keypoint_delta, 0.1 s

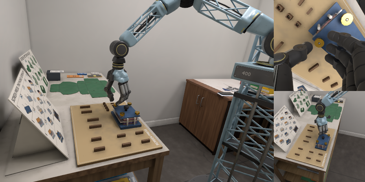R -84 355 868, 0 100 0, 92 0 -40, 29, tips 0 -27 176, 30 26 178, 0 25 178, -30 25 178. Camera 472, 3 32 95, 100 -9 0

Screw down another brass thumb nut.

R500512500491500481508500519t500500500i500500500m500500500r500500500
